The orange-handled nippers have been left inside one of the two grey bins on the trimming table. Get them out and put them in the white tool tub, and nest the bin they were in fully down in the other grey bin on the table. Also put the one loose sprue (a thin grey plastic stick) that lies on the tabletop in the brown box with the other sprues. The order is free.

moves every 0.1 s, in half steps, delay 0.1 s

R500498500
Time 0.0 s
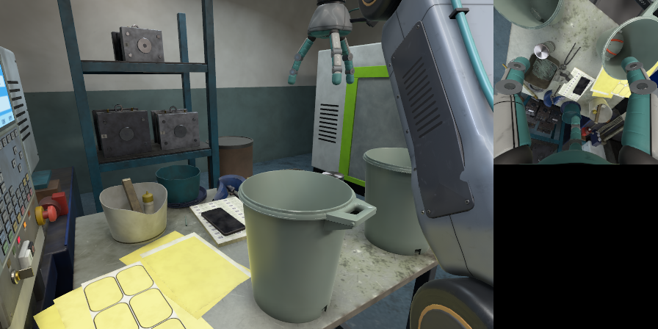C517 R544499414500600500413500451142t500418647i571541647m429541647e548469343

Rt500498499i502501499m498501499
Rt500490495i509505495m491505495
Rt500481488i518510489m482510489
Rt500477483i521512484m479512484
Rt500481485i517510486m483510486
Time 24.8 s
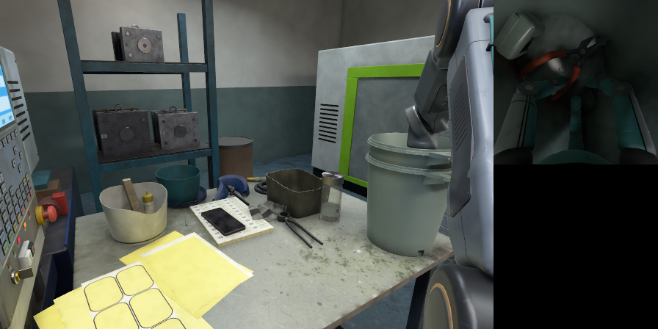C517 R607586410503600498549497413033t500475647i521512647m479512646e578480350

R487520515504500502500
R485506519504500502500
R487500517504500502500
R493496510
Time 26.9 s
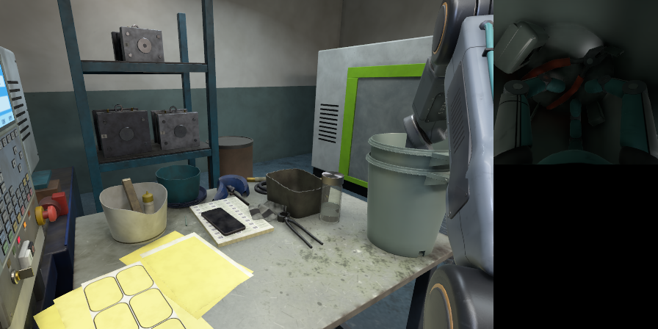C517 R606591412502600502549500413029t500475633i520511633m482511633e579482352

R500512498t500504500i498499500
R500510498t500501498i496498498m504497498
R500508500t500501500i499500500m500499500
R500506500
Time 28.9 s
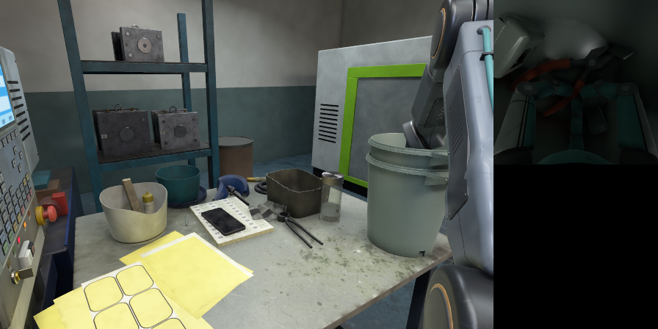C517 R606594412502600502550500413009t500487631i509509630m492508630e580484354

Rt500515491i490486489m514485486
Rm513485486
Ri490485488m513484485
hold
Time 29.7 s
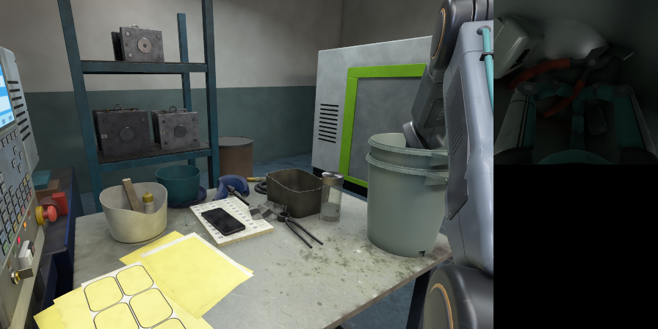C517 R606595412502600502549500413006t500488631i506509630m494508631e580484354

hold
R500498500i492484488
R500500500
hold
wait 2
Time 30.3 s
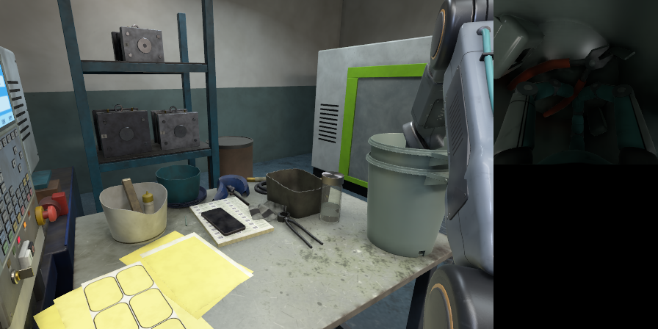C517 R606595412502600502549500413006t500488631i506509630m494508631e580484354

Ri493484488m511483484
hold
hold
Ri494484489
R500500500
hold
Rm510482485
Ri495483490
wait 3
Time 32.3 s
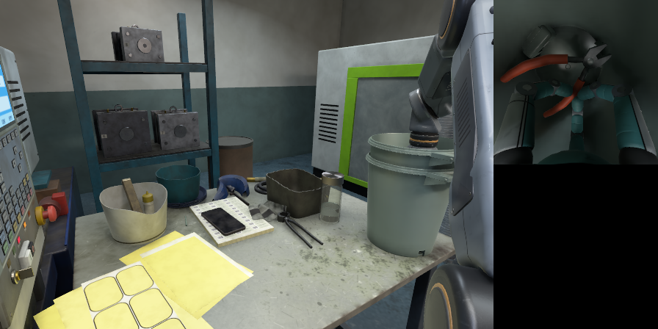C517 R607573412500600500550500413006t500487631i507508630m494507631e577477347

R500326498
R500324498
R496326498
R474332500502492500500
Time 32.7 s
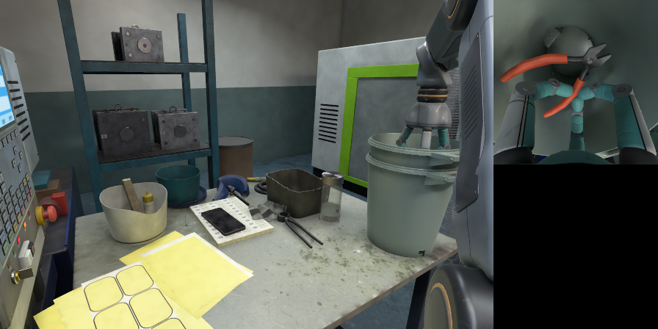C517 R607546412500600499550500413006t500487631i507508630m494507631e575472341

R442346504506484500500
R396388508512468499500
R357432513516456497500
R331470516518446495500
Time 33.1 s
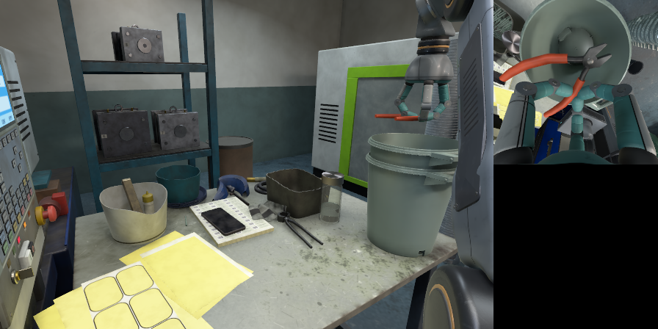C517 R600522413500600502556502417006t500487631i507508630m494507631e571469339

R317488517520442493500
R315496519522442493500i497483491
R315498519521442491500
R315498519521442491500
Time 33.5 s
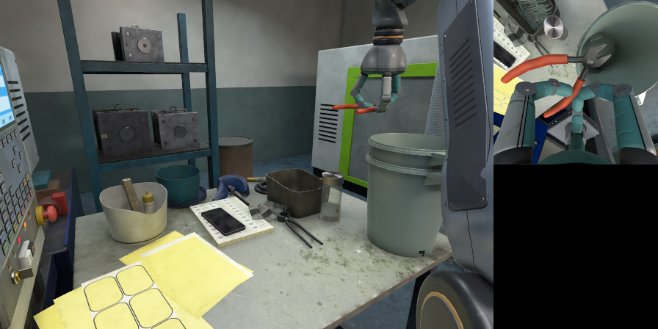C517 R573518416502599512578506438006t500486631i507507630m494507631e558463331

R315498517521442489500
R315500517521442487500
R315500517521444485500
R315502519521444483500
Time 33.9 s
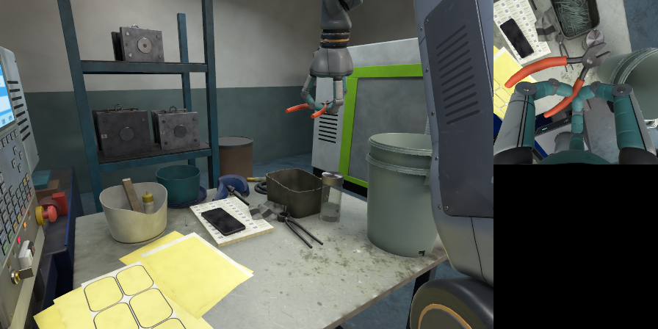C517 R544518419503597524594506466006t500486631i507507630m494507631e548460326

R315508519521444481500
R315516519521444479500
R317524519521444479500
R319534519521444477500
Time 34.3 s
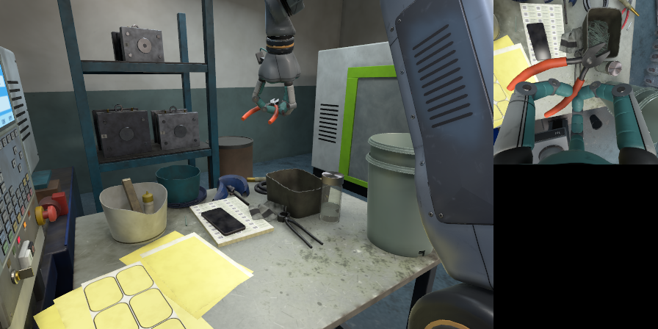C517 R515520423504594535600497496006t500486631i507507630m494507631e538461326

R321542519519446475500
R323550519520446473500
R325556517520448471500
R327560517520448471500
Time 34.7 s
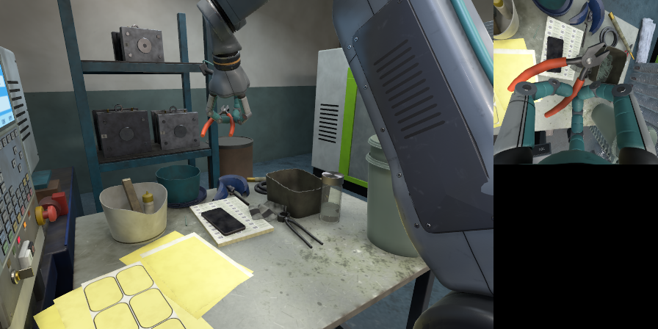C517 R487526426505589546595482524006t500486631i507507630m494507631e525466331

R327562517520450469500
R327562519518450467500
R327562519518452467500
R329564518520452465500
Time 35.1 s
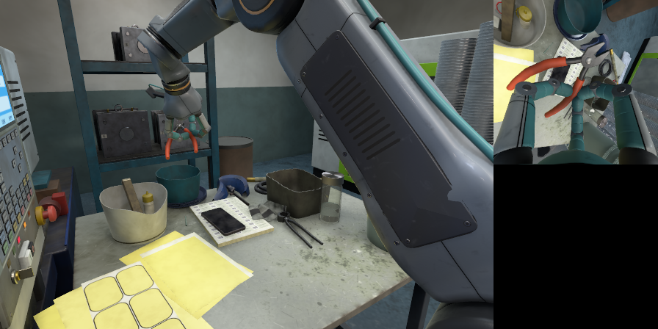C517 R459535429506583556581463546006t500486631i507507630m494507631e508476336

R333570518520454465500
R353588515518460467500
R379604513514468473500
R422612509509480481500
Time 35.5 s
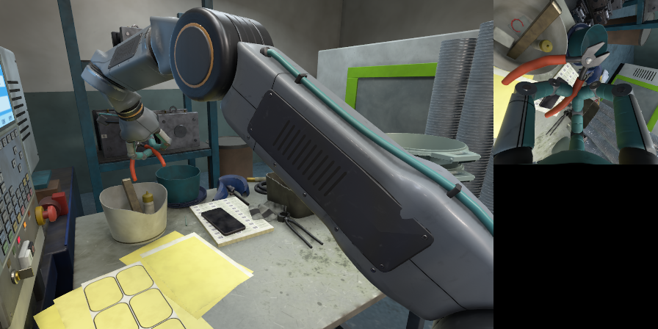C517 R433546433506575565559444559006t500486631i507507630m494507631e489496341

R458610505
R486602501
R498594500
R502578500
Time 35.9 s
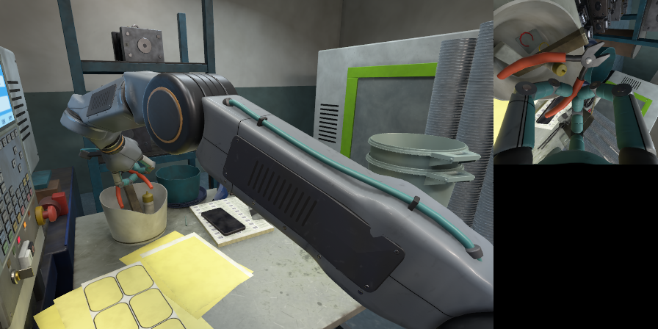C517 R422564434507572569548437561006t500486631i507507630m494507631e480510343

R502562500
R504538500
hold
R504504498
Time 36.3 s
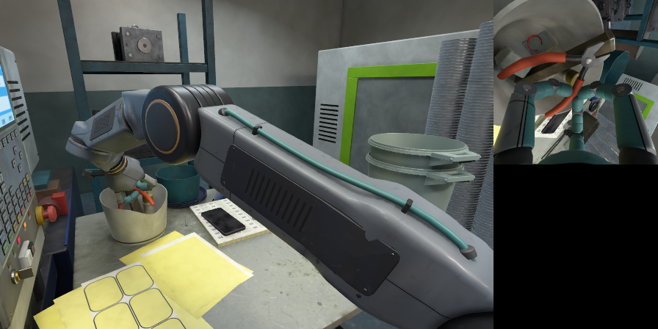C517 R422575434507572569548437561006t500486631i507507630m494507631e479513344

hold
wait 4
R504494500
hold
hold
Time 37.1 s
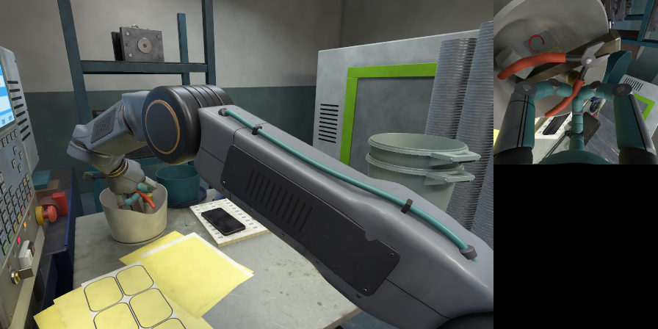C517 R422576434507572569548437561006t500486631i507507630m494507631e479513344

hold
Rt500513491i496490493m508488489
Rt500505497i499496498m503495497
R504498500t500499500i501500500m499500500
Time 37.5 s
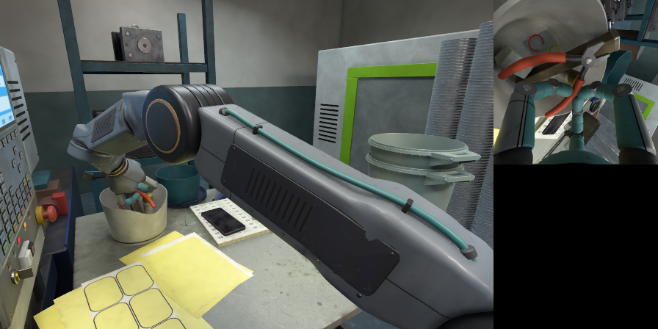C517 R423576434507572569548437561006t500486631i507507630m494507631e479513344

Rt500497500i503501500m497501500
Rt500496500i504503500m495502500
Rt500489501i511505501m485506500
Rt500491501m486505501
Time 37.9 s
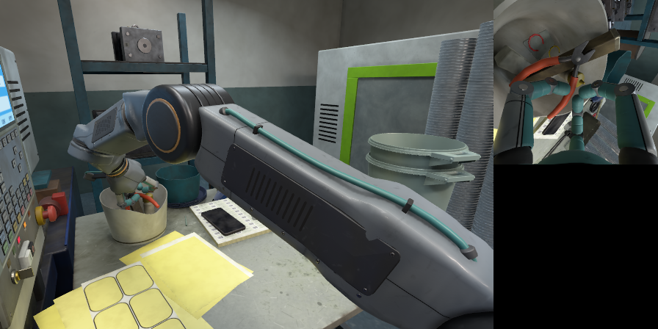C517 R423576434507572569548437561014t500481632i510509630m491508631e479513344

Rt500495500i509503501m490503501
Ri505501501m496501501
Rt500501500
Ri501500501
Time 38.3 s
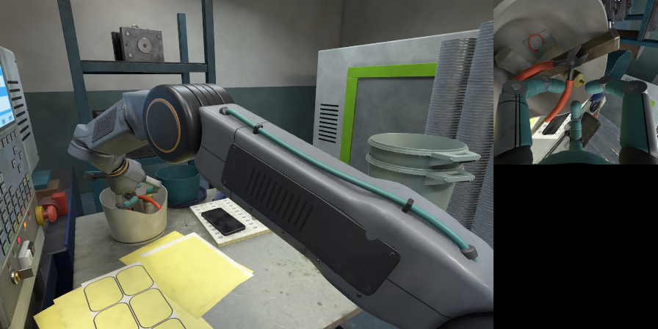C517 R423576434507572569548437561033t500475632i521512632m479512632e479513344

hold
hold
R502498498
hold
R502500498
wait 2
R502496500500498500500
R502480500500494496500
R502460500500490492500
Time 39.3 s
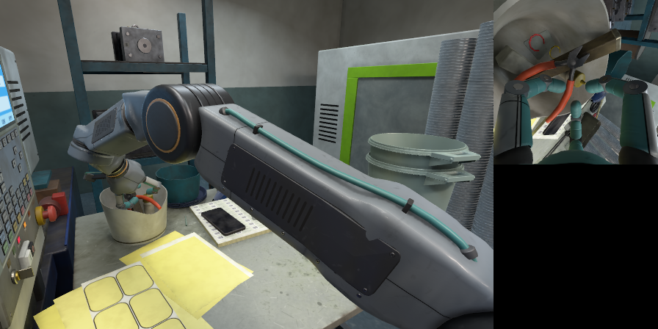C517 R423577434507572569548437561033t500475633i521512633m479512632e479513344

R502428500499484486500
R508404502497474476500
R528400506486452461500
R555416511475428447500
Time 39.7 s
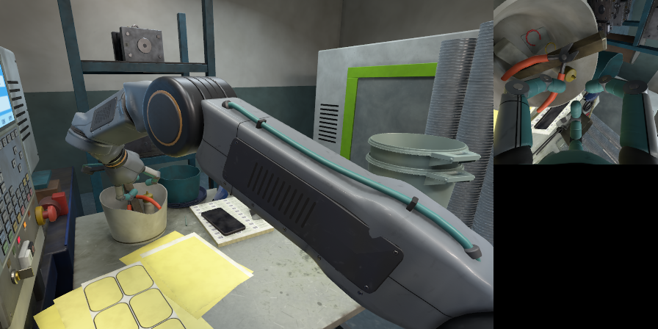C517 R423568434506572569539435565033t500475633i521512633m479512632e480510343

R579450517464408440500
R593482518458396438500
R602504522456388443500
R604514522457382449500
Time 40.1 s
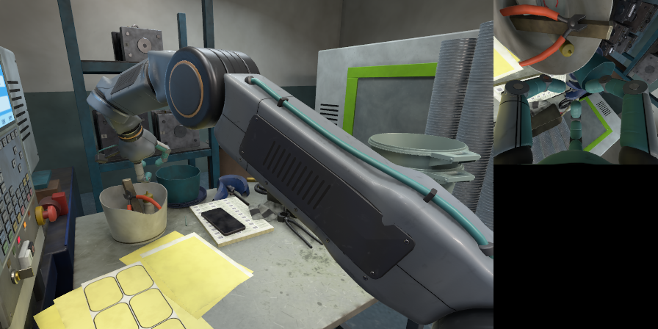C517 R432559436502581558489442581033t500475633i521512633m479512632e489501346

R604518522459378456500
R602526522464376462500
R590554527466384470500
R574584530470398476500
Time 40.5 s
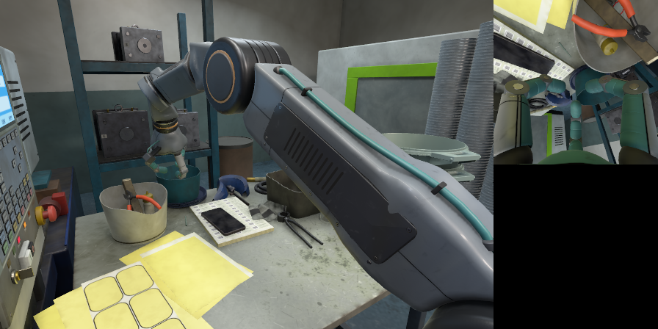C517 R448562439494593536429471564033t500475633i521512633m479512632e500498354

R544610529479428481500
R520616527487458487500
R501600520493482490500
R497578514498496492500
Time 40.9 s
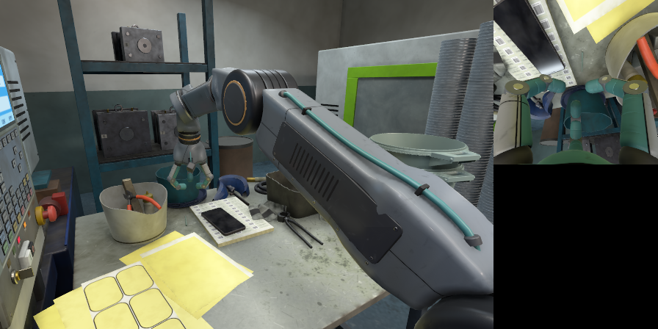C517 R457577443492598520405487528033t500475633i521512633m479512632e503509364

R496546508
hold
hold
hold
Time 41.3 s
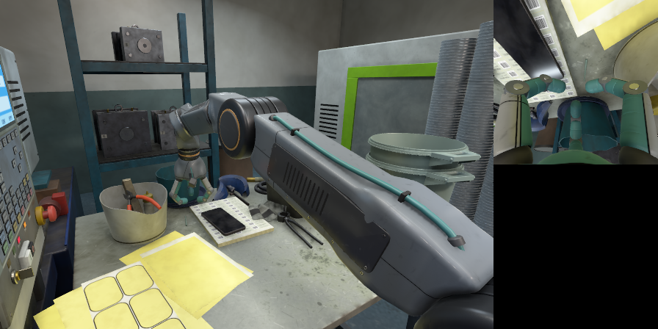C517 R456587445495598519404490526033t500475633i521512633m479512632e501519367

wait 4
R500498498
hold
hold
R496518498t500505500i496497500m504498500
R490538497
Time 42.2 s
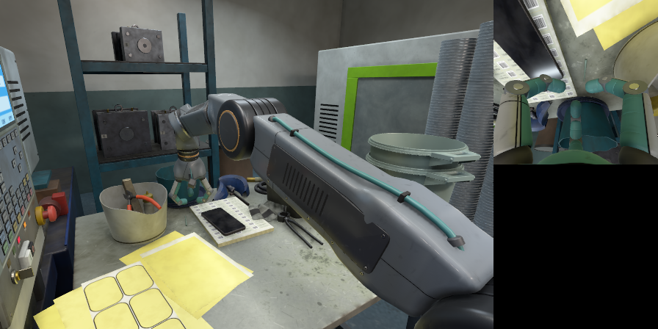C517 R456588445495598519404490526033t500475633i521512633m479512632e501519367

R482564495m504498500
R478576493502500502500t500503498i495497497m504497498
R478576493t500501500i499500500m501499500
R482568495t500502499i495498498m504497498
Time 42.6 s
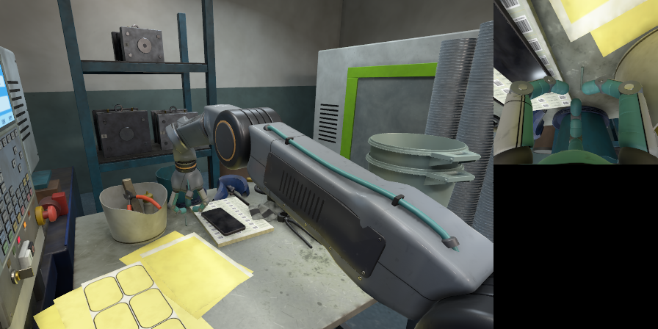C517 R453597444495598519404490526021t500481632i516509631m484510631e499523367

R486552497t500498501i501501501m499500501
R492538496t500500501
R496522496
Rm499501501
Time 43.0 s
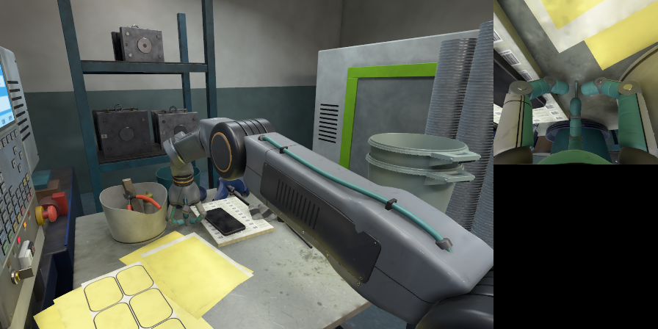C517 R451606444495598520404490526021t500480633i516509632m484509632e497528367

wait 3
Rt500499500
hold
R502500500
R502502500
hold
R500504500
hold
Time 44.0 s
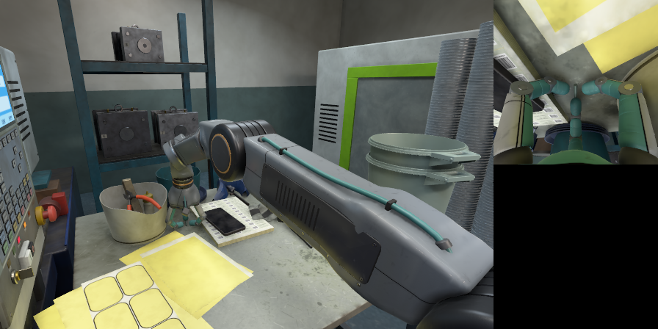C517 R450607444495598520404489526022t500481632i516510632m483510633e497529368

R502498500i501500501
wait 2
Rt500499501
Rt500499502
hold
Rt500504501i496498501m504497500
Rt500505500i496498500
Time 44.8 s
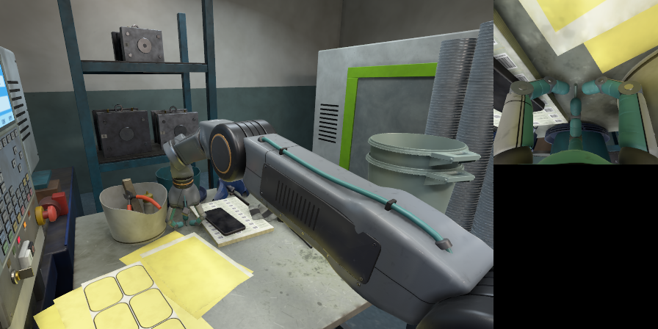C517 R450607444495598520404489526022t500481633i517510633m483510633e497529368

R500500500t500505500i495497500m504497500
Rt500504500i495497500m505498500
Rt500504500i496497500m504498500
Rt500504500i495497500m504498501
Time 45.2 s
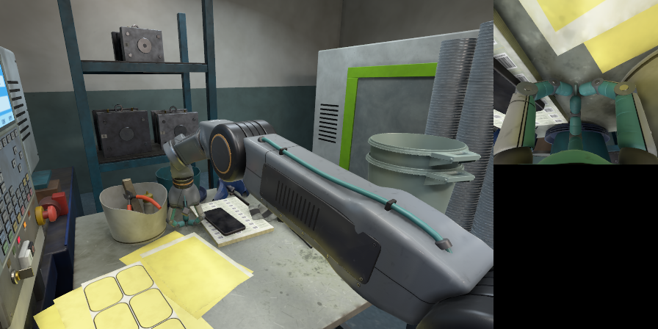C517 R450607444495598520404489526011t500486633i512507633m488506632e497529368

Rt500505500i495497500m504498501
Rt500505500i495497500m503498501
Rt500500499i500500499m504498501
Rt500502498i497498497m500501500
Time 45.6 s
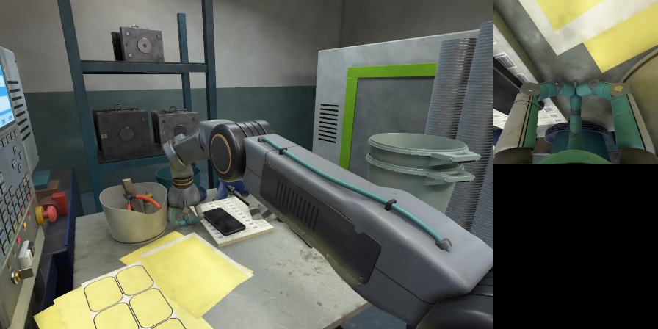C517 R450607444494598520404489526002t500490634i508505634m493504632e497529368

R502500500t500504496i494496495m502499498
Rt500505497i493496495
hold
hold
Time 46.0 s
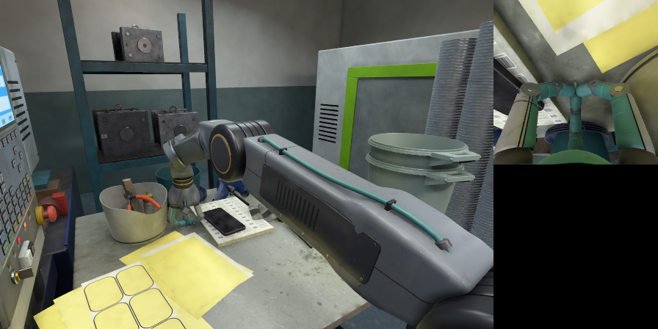C517 R450607444494598520404489526001t500490633i508505633m494503631e497529368

R502488500
R504476500
R510456503
R520438507
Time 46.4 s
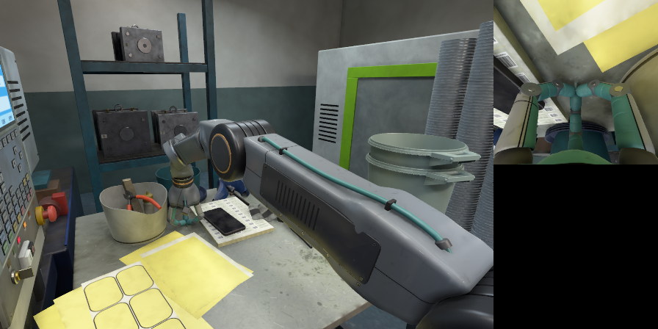C517 R450606444495598520404489526001t500491633i508505633m494503631e497528367

R535412512500504502500i495495496m503498498
R549386515500510504500
R559362516500524508500
R567348518499540514500
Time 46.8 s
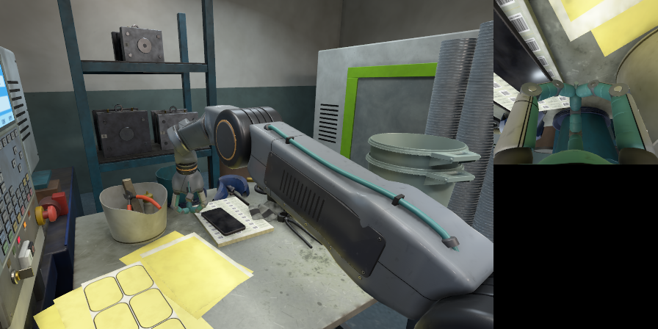C517 R455595445494598520405489528000t500491633i507505633m494503631e500521367

R588348523497556518500
R612362527495566520500
R640394534493572516500
R661426538493572514500
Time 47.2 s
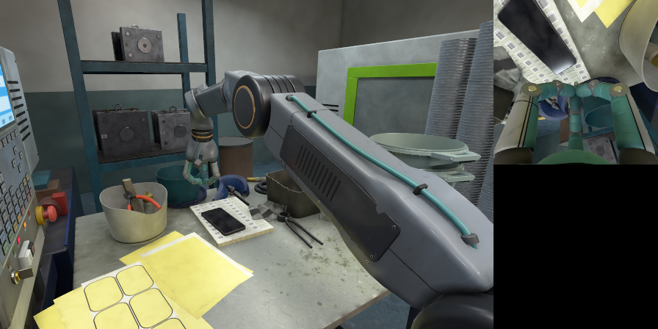C517 R467572449491597521416481551000t500491633i507505633m494503631e509508366

R673452542493570510500
R679468543493568508500
R681478545492566506500
R681480545492566506500
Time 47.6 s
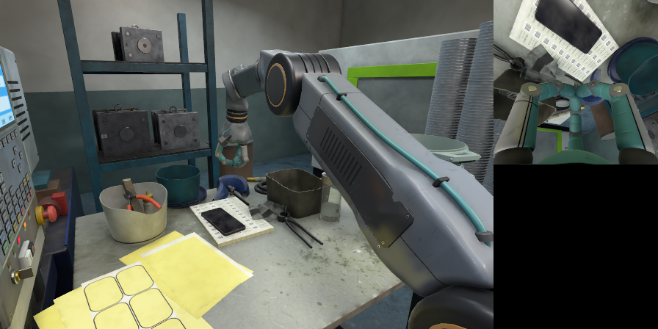C517 R492562455492598520443479579000t500491633i507505633m494503631e523501368

R683482547494566504500
R679488545494566504500
R669516546496562504500
R651550545496556504500
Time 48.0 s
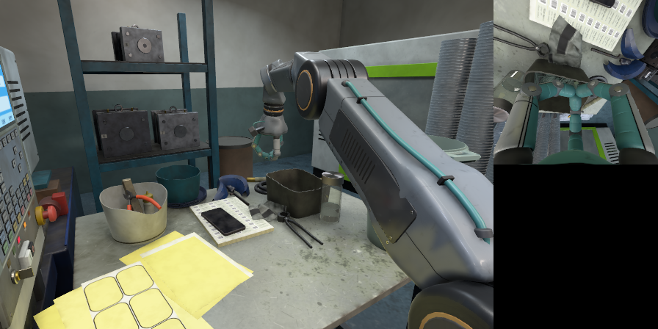C517 R521559463496598519475481595000t500491633i507505633m494503631e536505374

R608588537498540502500
R564614530
R525624521500510500500
R509624515
